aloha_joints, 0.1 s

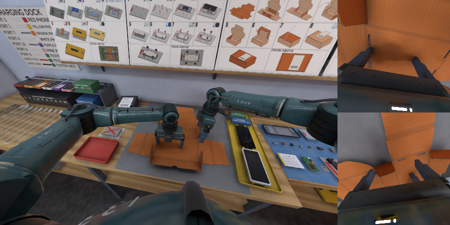R joints 88 21 -103 73 -76 75 -43, 512 -77 59, -14 14 -98, -99 -4 14, 110. L joints 71 25 -88 95 72 -86 70, 443 71 15, 1 0 -100, -1 -100 0, 109. Torso joints 391. Base. Camera 111 15 508, 75 14 -65, 18 -98 0
[1.234, 0.445, -1.531, 1.665, 1.248, -1.495, 1.214, 1.00, 1.542, 0.370, -1.803, 1.278, -1.321, 1.313, -0.750, 1.00, 0.391, 0.000, 0.000, 0.000]

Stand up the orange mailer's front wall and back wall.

[1.225, 0.421, -1.559, 1.639, 1.230, -1.508, 1.218, 1.00, 1.585, 0.426, -1.813, 1.417, -1.312, 1.311, -0.671, 1.00, 0.392, 0.000, 0.000, 0.000]
